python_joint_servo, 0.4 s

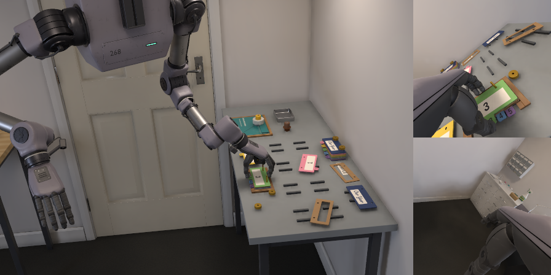R joints -49 58 135 5 -47 54, 304 -370 1028, 0 0 -100, 100 0 0, 96, tips 15 -12 123, 26 105 124, 5 106 125, -16 106 122, -40 102 103. L joints -32 -1 98 -41 -54 82, 233 352 831, 0 0 -100, -48 -88 0, 65, tips 15 -7 124, 24 -87 125, 5 -87 125, -11 -40 65, -27 -37 59. Torso joints 707. Base. Camera 1374 -513 1709, -78 45 -45, 53 84 -8
right.servo_j([-0.851, 1.007, 2.350, 0.086, -0.821, 0.947])
right.gripper.move(0.096)
right.move_thumb(0.015, -0.012, 0.123)
right.move_index(0.026, 0.105, 0.124)
right.move_middle(0.005, 0.106, 0.125)
right.move_ring(-0.016, 0.106, 0.122)
right.move_little(-0.040, 0.102, 0.103)
left.servo_j([-0.561, -0.010, 1.715, -0.720, -0.940, 1.439])
left.gripper.move(0.065)
left.move_thumb(0.015, -0.007, 0.124)
left.move_index(0.024, -0.087, 0.125)
left.move_middle(0.005, -0.087, 0.125)
left.move_ring(-0.011, -0.040, 0.065)
left.move_little(-0.027, -0.037, 0.059)
torso.move(0.707)
base.move(0.000, 0.000, 0.000)

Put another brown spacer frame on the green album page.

right.servo_j([-0.846, 1.002, 2.351, 0.090, -0.824, 0.940])
left.servo_j([-0.564, -0.008, 1.825, -0.671, -1.012, 1.343])
left.gripper.move(0.066)
left.move_thumb(0.015, -0.006, 0.124)
left.move_ring(-0.011, -0.040, 0.066)
